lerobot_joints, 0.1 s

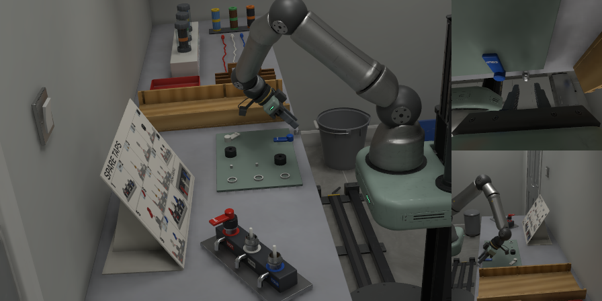R joints 8 44 -37 108 -4 67 -42, 287 -297 847, -67 0 -74, 0 -100 0, 31. Torso joints 456. Base. Camera 488 1516 1710, 1 -89 -46, -100 3 -8
{"j1.pos": 8.2, "j2.pos": 43.7, "j3.pos": -37.5, "j4.pos": 108.0, "j5.pos": -3.6, "j6.pos": 67.5, "j7.pos": -42.2, "grip.pos": 28, "t1.pos": 456.0, "forward.pos": 0.0, "left.pos": 0.0, "turn_left.pos": 0.0}

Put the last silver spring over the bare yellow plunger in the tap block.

{"j1.pos": 9.7, "j2.pos": 39.1, "j3.pos": -36.6, "j4.pos": 112.2, "j5.pos": -1.1, "j6.pos": 60.1, "j7.pos": -43.8, "grip.pos": 28, "t1.pos": 456.0, "forward.pos": 0.0, "left.pos": 0.1, "turn_left.pos": 0.0}
